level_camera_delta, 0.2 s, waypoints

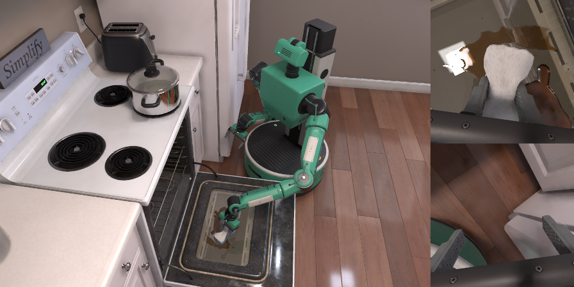R 81 1555 1683, -40 92 4, -77 -35 53, 110. L 10 1609 1002, -26 94 -24, -70 -1 71, 37. Camera 1898, -2 68 73, 100 3 0

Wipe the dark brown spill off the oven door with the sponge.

R500500500 L514503487500500499498
